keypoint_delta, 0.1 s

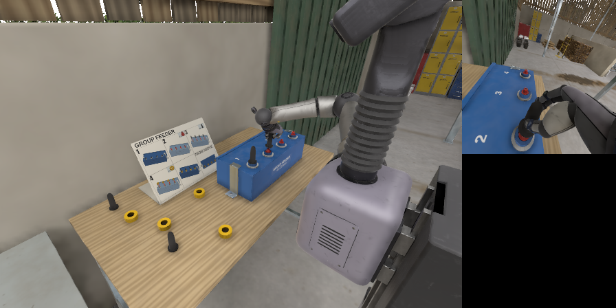R 187 463 962, -17 86 48, 95 0 32, 19, tips 12 22 104, 20 54 105, 5 55 105, -8 34 53. Base. Camera 713, 0 50 86, 100 0 0

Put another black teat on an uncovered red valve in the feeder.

R494504498512501505504499501t501503500i500498500m500499500r500500500 B500500500
